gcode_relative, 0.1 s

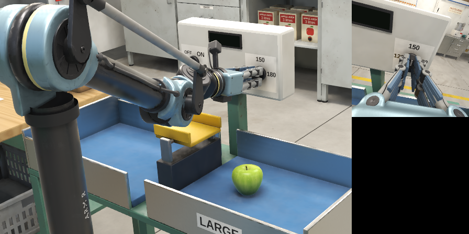R 646 603 251, 68 71 -18, 72 -69 -1, 12. Camera 413 -796 698, 2 93 -36, 100 -5 -8

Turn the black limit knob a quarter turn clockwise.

G91 G1 X0.0 Y0.0 Z0.0 A0.0 B0.0 C0.0 S40.4
